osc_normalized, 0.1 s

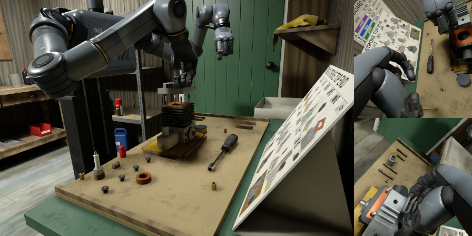R 467 -27 225, 1 -17 -99, -2 99 -17, 22, tips 16 28 123, 25 66 124, 6 67 124, -13 42 56. L 518 195 284, 0 0 -100, -55 84 0, 10, tips 18 -28 107, 26 -65 109, 6 -44 75, -13 -40 67. Base. Camera 848 -650 301, -53 81 -26, 84 54 -5

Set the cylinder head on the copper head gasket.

[-0.027, 0.047, -0.014, 0.000, 0.000, 0.009, 0.84, 0.000, 0.000, 0.000, 0.000, 0.000, 0.000, 0.000, 0.000, 0.000, 0.000, 0.000, 0.000, 0.000, 0.000, 0.000, 0.000, 0.000, 0.000, 0.79, 0.000, 0.000, 0.000, 0.000, 0.000, 0.000, 0.000, 0.000, 0.000, 0.000, 0.000, 0.000, 0.000, 0.000, 0.000]
